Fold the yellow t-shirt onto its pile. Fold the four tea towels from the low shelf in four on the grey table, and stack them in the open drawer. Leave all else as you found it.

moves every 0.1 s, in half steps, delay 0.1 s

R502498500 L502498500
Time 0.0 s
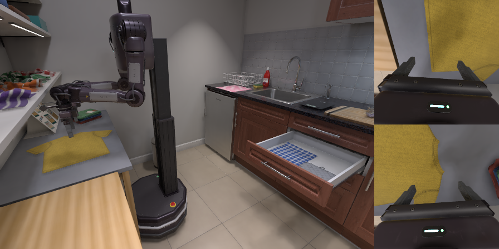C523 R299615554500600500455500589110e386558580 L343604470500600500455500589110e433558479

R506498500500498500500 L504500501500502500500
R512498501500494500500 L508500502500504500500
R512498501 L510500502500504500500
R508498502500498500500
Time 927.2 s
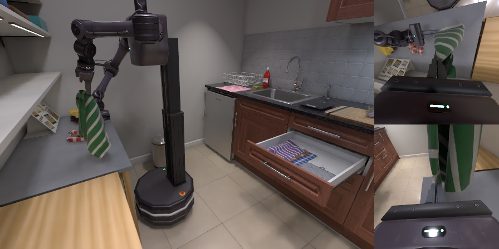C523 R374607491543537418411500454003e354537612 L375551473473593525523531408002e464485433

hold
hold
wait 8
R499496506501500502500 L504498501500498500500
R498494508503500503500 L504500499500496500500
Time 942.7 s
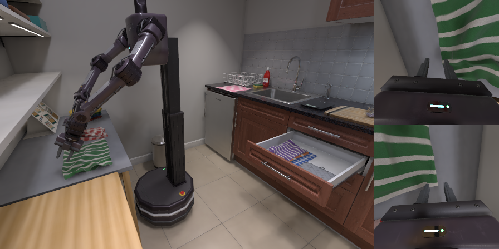C523 R314629497463585461424449460036e346525586 L338629445447584492583553515036e436525452

R502496507498502500500 L504496509
R503492513498506500500 L506494516502498500500
R504492517496510499500 L507492522504496501500
R503490521496514499500 L507490531506496501500
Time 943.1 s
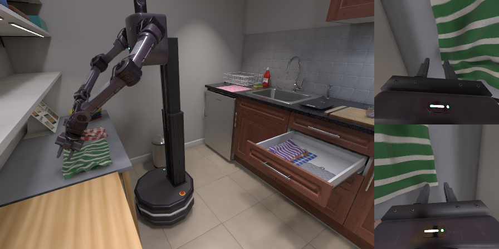C523 R314629497463584461423449462036e345525587 L339629446447584492583553515036e437525451

R504488526494518499500 L508488535506494500500
R504486532492520498500 L511486540506492500500
R507486537493522496500 L512484549508492500500
R507484539491526496503 L515484555510492501503
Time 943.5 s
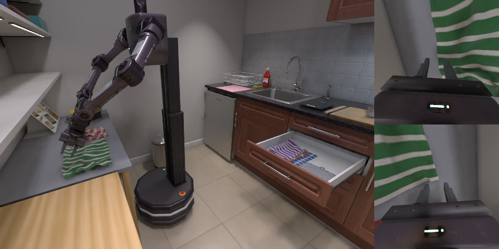C523 R314627503459583463418448475036e344525594 L340627453447585494582553522036e440525450

R508482543489530495500 L515482562512490503500e511502497
R509480548489532495500 L518482567512490501500
R508480550489532495500 L517482570512490501500
R508482550489532495504e502500540 L518482568512488501500
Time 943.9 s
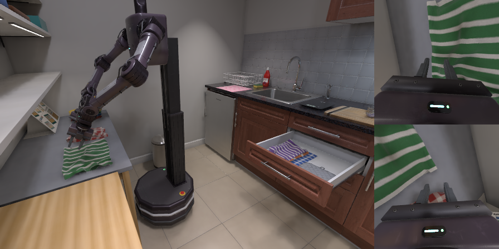C523 R316623512454582466413451498036e343526605 L343623467447585497580551532039e444525449

R508482550489534495500 L517482570512488501500
R510484550489534495500 L517484570512488501500
R508484550489534495500 L519484571514488501500
R508486550489532495500 L517484570514490501503
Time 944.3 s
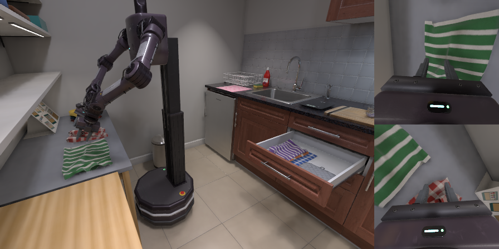C523 R317619523450582472414455525040e345526615 L347619482446584500576548544039e448528451

R511486548489532495500 L518486568512490501500
R511486548489534495503 L517486570512488501500
R508488550491534496500 L519488571513488499500
R510490550491534496500 L519490571512490501500
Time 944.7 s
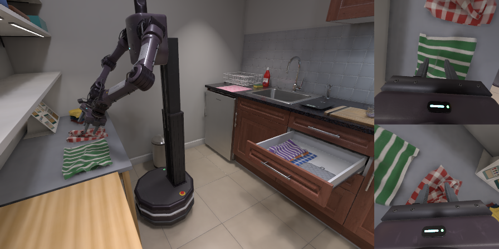C523 R319616534447582478422462550040e348527625 L350616497445584504571544556043e450531454

R510492550489534495500 L518490568514490501500
R510492550489534495500e513498530 L520492569514488501500e498516518
R511490548489534495500 L519490571512488501500
R511492548489534495500 L518490568512488501503
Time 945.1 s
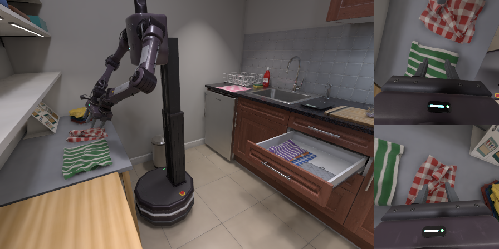C523 R321614545445582486437470572043e351527633 L354614513444583508565538566042e451535458

R511492548488534497500 L518492568514488501500
R512492549488532497503 L519494571514490501500
R512492549489532495500 L519492571512490501500
R512494549489534495500 L520492569512488501500
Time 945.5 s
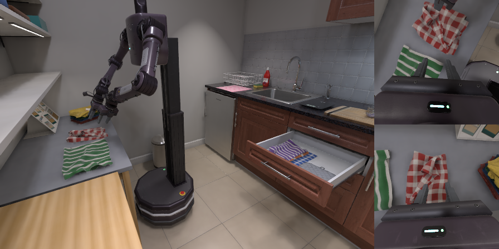C523 R323612556445583493457479588043e356526641 L357613529443581511559531575045e451540463

R512494549489534495500 L520492569514488501500
R512494549491534496500 L520492569514488501500
R512494549491534496500 L520492569512488501503
R512494549489534495500 L518494568512488501500
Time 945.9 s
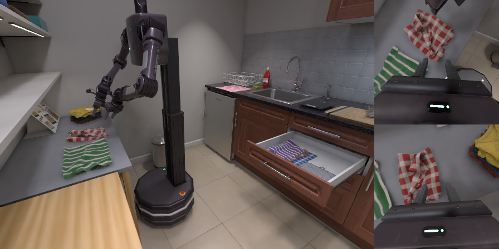C523 R325611567448585500481489598046e362526648 L361611544441580514551523583045e451545470

R513496547489532495500 L518494568512488501500e484516537
R513498545489532495503 L520496567512490501500e484514537
R510496542491530496500 L518496560512490501500
R511496538493526496500e531500518 L517496556512490501500
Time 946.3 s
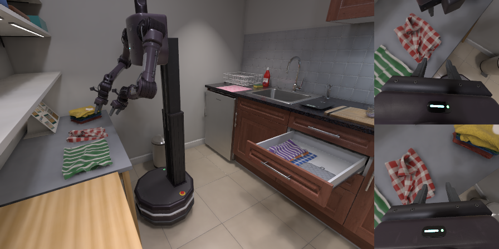C523 R327610578452588505506498600046e371526655 L365610560439578516543515589048e448548479

R511498532493524496500e525498515 L514496549510492501500
R510498527492522498500e526500511 L512496542508494502500
R509498523494518499500e524502510 L510498533506494501500
R508500518497514497500e521504507 L510498527506494500500
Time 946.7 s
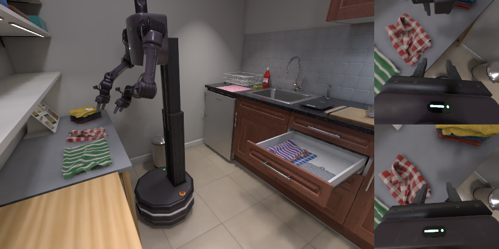C523 R329610585456590508525504597049e377525659 L367610571438576518537509592048e446551487

R505500514497510497500 L509498521
R504498509498508500500 L508498517504498501500
R503498505
L502500500
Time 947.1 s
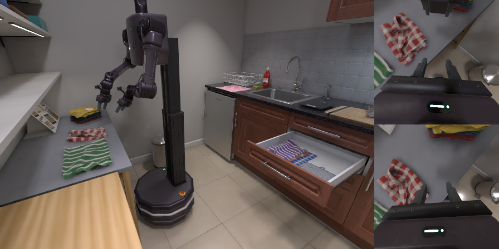C523 R329610589458590510534506594049e381525660 L368609577437575519534505594048e446552491

hold
hold
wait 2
R505498497 L505498497
hold
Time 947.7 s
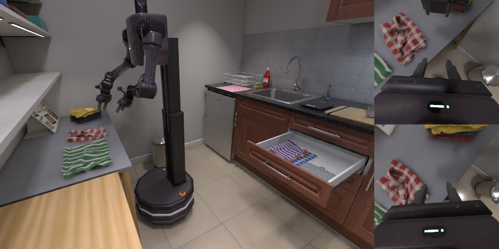C523 R329610589458590510534505594049e381525660 L368610577437575519534505594048e446552491

L503500497
hold
R502498499
hold
B500500503
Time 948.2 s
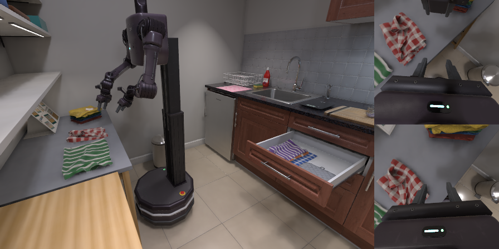C523 R330610589458590510534505594049e381525660 L369610577437575519534505594048e446552491

B501498510
B503495521
B505492532
B506490542
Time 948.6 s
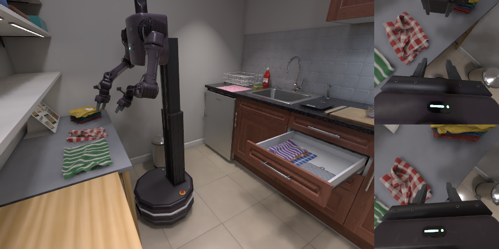C523 R328610584458590508530506595049e377525659 L367609574436575516530505595048e447552491

B507488551
B508486559
B509485565
B510484570
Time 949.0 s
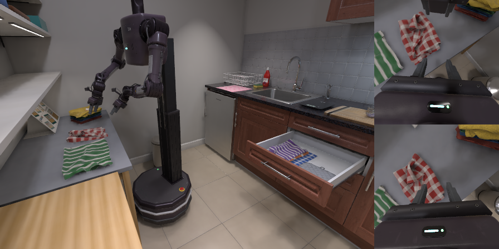C523 R320610567457590501514506599049e358526650 L360610564434575505514505599048e453552495

B511483574
B512483576
B512483576
B511483575
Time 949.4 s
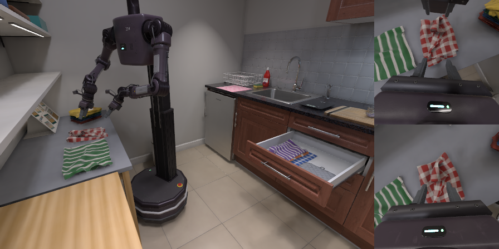C523 R314610542458590491490506599049e333526631 L355610548435575490490505599048e461552503

B510484572
B510485568
B509486562
B507487555
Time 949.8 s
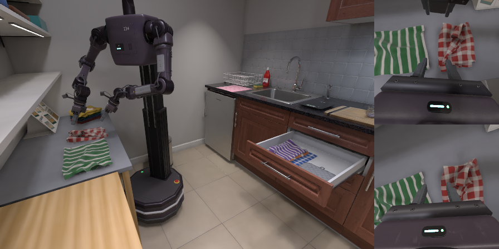C523 R315610517461590482469505595049e313526608 L353610532439575476469505595048e467552511

B506489546
B505491537
B504494527
B502496516
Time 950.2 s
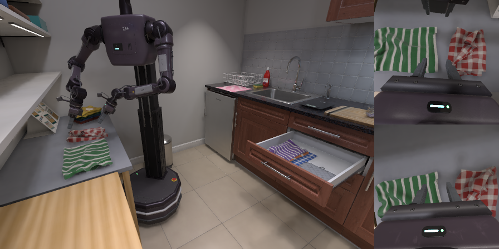C523 R318610503464590477456505590049e303525590 L354610522443575468456505590048e469552518

B501499506
hold
hold
hold
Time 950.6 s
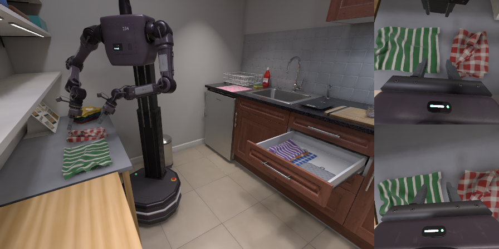C523 R319610501464590476455505589049e301525587 L354610521443575467455505589048e470552519

hold
R502500500 L502500500
R502508500e500512500 L502510500e500510500
R503524503e500526500 L503524503e500526500
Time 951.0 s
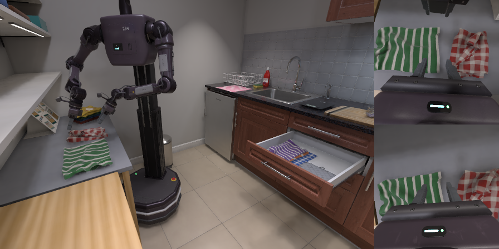C523 R319610501464590476455505589049e301525587 L354610521443575467455505589048e470552519

R503538503e500538500 L503538503e500538502
R502548500e499542496 L502548500e499542504
R502548500e499542496 L502548500e498542501
R502542500e500540498 L501542502e498540500
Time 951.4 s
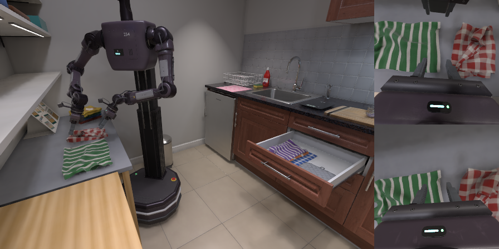C523 R319620501464590476455505589049e301533586 L354620521443575467455505589048e470559519

R502536500e500540500 L501536502e500540500
R501538502e500540500 L502536500e500540500
R501536502e502540500 L502536500e500540500
R504530501e503542505 L502530500e500540498
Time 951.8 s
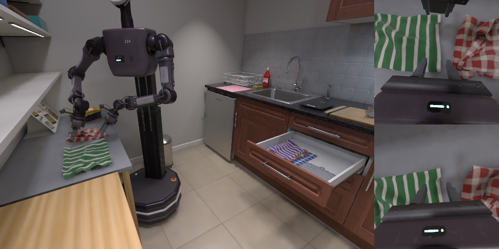C523 R319629501464590476455505589049e301542586 L354629521443575467455505589048e469568519

R504516501e505534505 L501518502e501532496
hold
hold
hold
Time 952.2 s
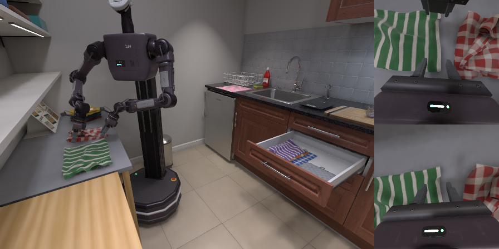C523 R319632501464590476455506589049e301548587 L354632521443575467455505589048e470574519

hold
hold
R489510493 L497508497500500498500
R478520488500500502500 L493520494503498495500
R473524485501498504500 L489526493505498495500
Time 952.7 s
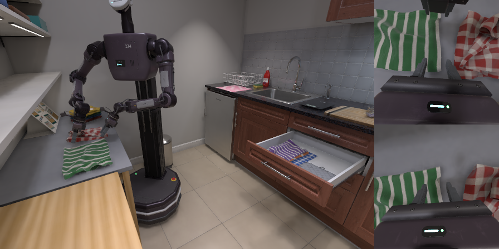C523 R318633500464590476455505589049e301548586 L354633520444576467455505589048e469574519

R469526482501498504500 L487526493505500495500
R469528482501500504500 L489528493506500493500
R473526485501500504500 L489526493504498493500
R486518490 L495520497
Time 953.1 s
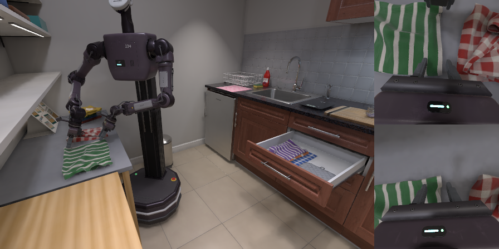C523 R311640496462589477454503589049e301550582 L351639518448580470454503589048e466575522

R498512500 L500512500
R502510500 L504510501
R504508501 L503510503
R502508500 L502510500
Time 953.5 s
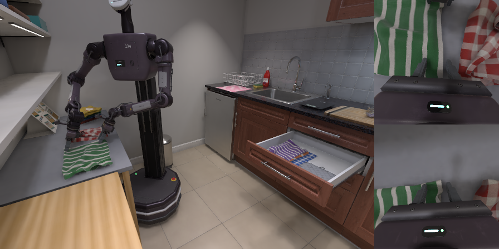C523 R309643495461589477454503589049e301551580 L350643518449581470453504588048e463575523

R501508502500500500495 L500506500502500500496
R502504500 L502504499500500500500
R502502499500500500490 L505504497498500500491
R505502497 L505504495
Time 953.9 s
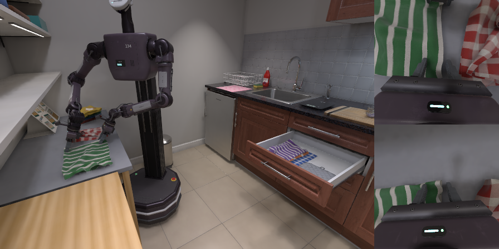C523 R309645494461589476454503589047e301551579 L350644518449581470453503588048e463575524

R502502499500500500494 L505504497500502500494
R503504497
R502502499498500500495 L504504499500500498494
R503502497 L505504497
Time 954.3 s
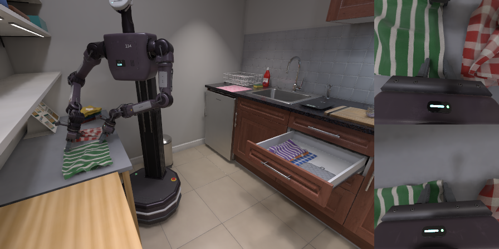C523 R309645493461589476454504589033e301551579 L350644517449580469454504589034e464575523

R502504499500500500494 L505504497498500500494
R503502497 L505504495498500500500
R502502499498500500494 L505504497499500498494
R503504497497500497500 L505504495
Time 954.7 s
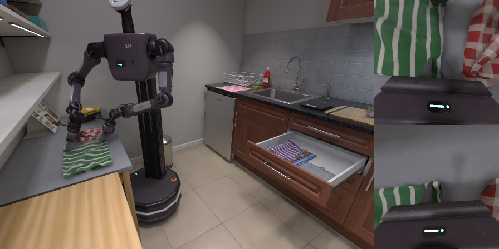C523 R310645493462589475454505589022e301551579 L351644516450580468454506588022e464575523

R502504499499500498495 L505504497497500497494
R503502497496500499500 L505504495495500497500
R503502497494500499495 L507504496495500497496
R503502497493500496500 L508504494493500494500
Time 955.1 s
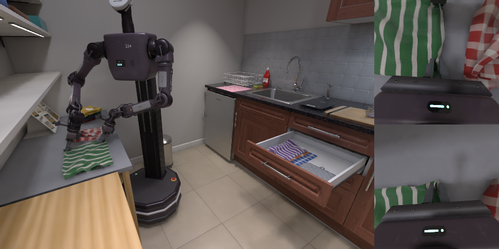C523 R310645492463589472454508588013e301551579 L351644515451580466454509588012e463575522

R505502497491500494500 L510506494491500494500
R505504495493500496500 L510506494493500494500
R505504495 L507504496495500497495
L507504496
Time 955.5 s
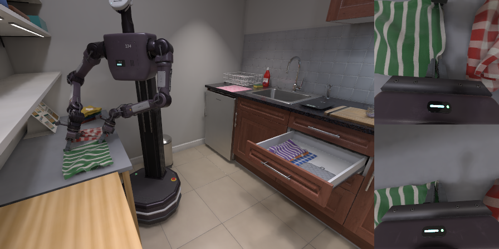C523 R310644491465588468454514588007e300549580 L351644514453580462454514588007e461575521

R505504495499500498500
hold
hold
R507498489 L508498492
R510492484 L509492488502500499500
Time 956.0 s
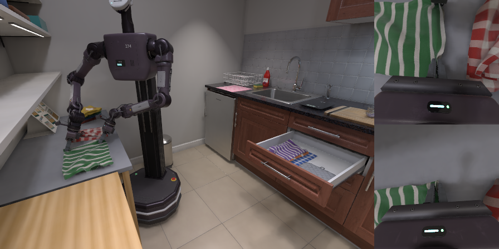C523 R310644491465588468454514588007e300549580 L351644514453579461454516588003e461575521

R511480482500500500500 L510480484
R511470482501500502495e501504490 L513472483504498501500
R513468483503500503500e505508487 L515470481503498503500
R513470481 L513470483
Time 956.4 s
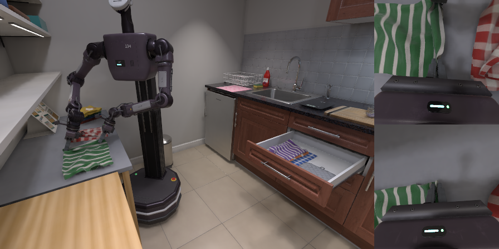C523 R313641487465588468454514588006e301551578 L354641510454580463454514588003e465574519

R511470480504500501500 L511470480501500502500
R511470480 L514472479504500501500
R514470479503500503500 L514472479504500501500e523496491
R513472481 L513472481503500503500
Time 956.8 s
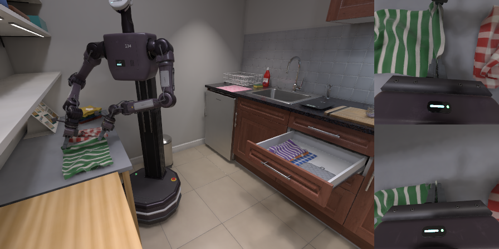C523 R315635483465589470454511588003e304554577 L356634506452580465454511588003e470574517

R510478484501500502500 L510476486
R506484491 L508484492
R503490497502500500500
hold
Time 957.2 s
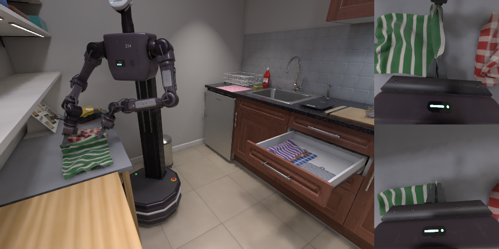C523 R317630479463589472454509588003e307558575 L358629502451580466454509588003e474573516

hold
hold
hold
hold
R505494497 L504494499502500500500
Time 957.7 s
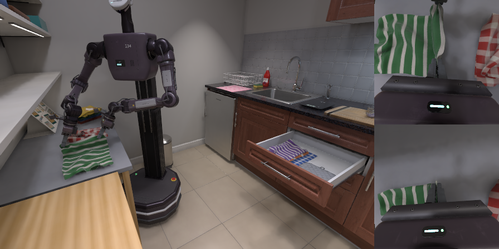C523 R317629479463589472454508588003e308559575 L358629502451580466454509588003e474573516

R506490493 L506490493
R507484489501500502500 L509486490502500500500
R510480484 L510480486503500503500
R514478479503500503500 L513478481
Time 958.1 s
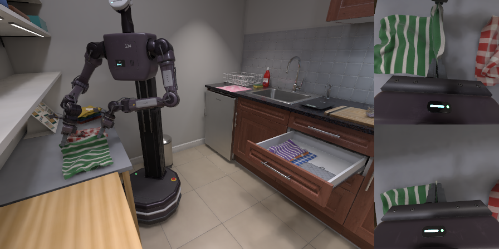C523 R318627477463589473454507588003e310560574 L359627500451581467454508588003e475573517

R515476475505500503500 L518476478504500501500
R518476471 L519476472506500501500
R519478468503500503500 L520478470505500503500
R519482468505500503500 L520482468503500503500
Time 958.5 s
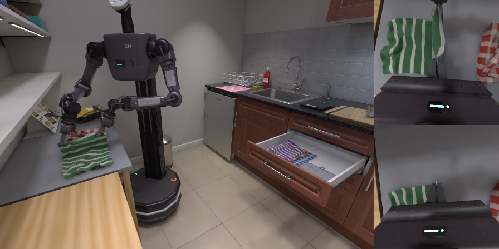C523 R321622471462589475453504588003e316565569 L362622494450581470453504588003e480573519

R520486468505500503500 L520488468505500503500
R519492466505500503500 L520494468505500503500
R519498466505500503500 L521500466506500501500
R521504464505500503500 L523504467506500501500
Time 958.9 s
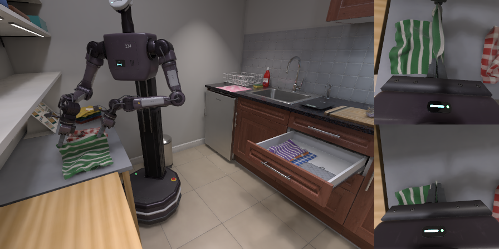C523 R325620463459589480453499588003e321568559 L367620487448581473454500589003e483573524

R521508464505500503500 L523508467505500503500
R521512464505500503500 L523514467505500503500
R519514466505500503500 L523516467505500503500
R519516466505500503500 L523518467508500502500
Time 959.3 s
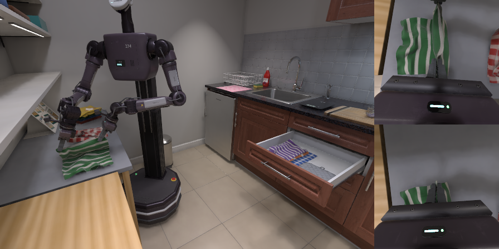C523 R330623455457589484454494588003e325568548 L371622478446581476454495588003e484574526

R519518466505500503500 L523518467508500502500
R519518466505500503500 L520518468505500503500
R519518468505500503500 L520520470505500503500
R518520469505500503500 L520520470507500504500
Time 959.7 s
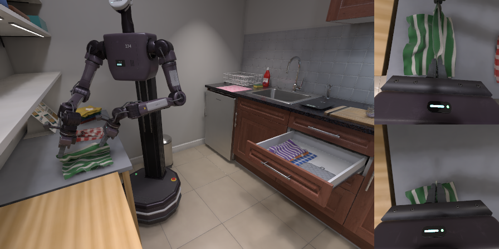C523 R334627447455589488454488588003e329566537 L376627471444580480454489588003e483574526

R518522471507500504500 L519522472507500504500
R516524471507500504500 L518524471508500502500
R515524473507498504500 L517524473510500502500
R515524475507498504500 L517524475507500504500
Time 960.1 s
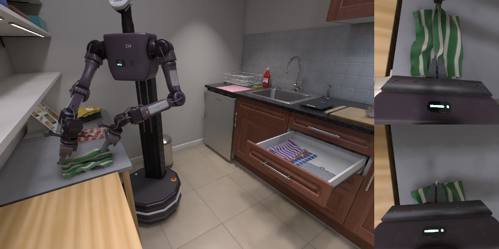C523 R338633440453588493454482587003e334562526 L380632464441580485454483587003e482573523

R512522478505500503500 L516524479505500503500
R510518484503500503500 L512520485506500501500
R507514487503500503500 L509516488504500501500
R504510493 L506512491502500500500
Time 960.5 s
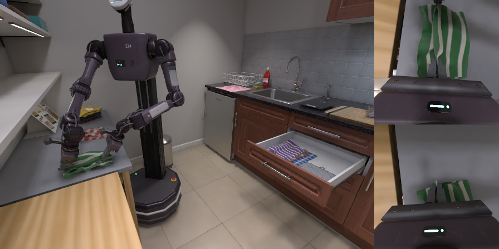C523 R341638435451587497455477586003e342558517 L383637459439579489454477586003e481573520

R501506496501500502500 L505508495502500500500
R500502498
L502500500
hold
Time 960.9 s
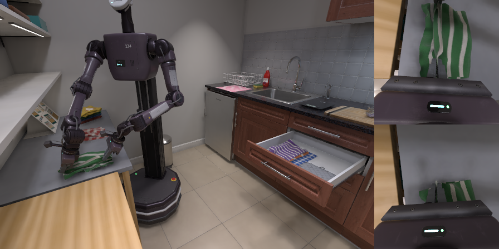C523 R342640433450586499455475586003e346555513 L383639458438578489455476586003e480573519

hold
R500500502493500496500 L502502500495502495500
R500504500487500495500 L504506499487502493500
R500506500485500494500 L505506497485500492500
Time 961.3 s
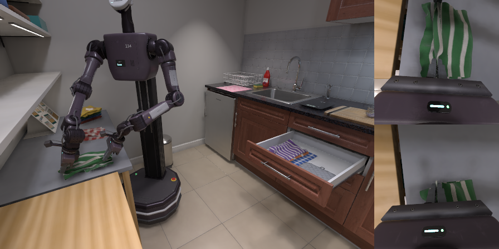C523 R342640433451587495455479587003e345556514 L384639457440579488455479587003e480573519

R502504499487500493510e481504510 L504504499487500493510
R502502499491500496507 L507502496491500494507
R504500493496500499517 L508502494497500497517
R504500493 L506500491
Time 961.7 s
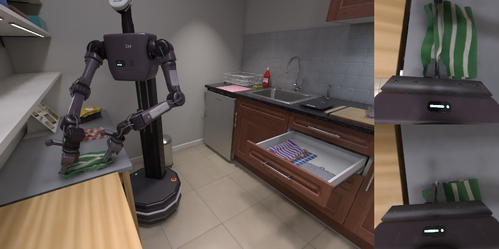C523 R342641432455588489454488588003e341558517 L385640456443580482454488588013e482573520

R508498492500498500522 L504498491500500500520
R508496494 L504498491
R505496495500500500530 L504498491498500500526
R505498495 L504498493
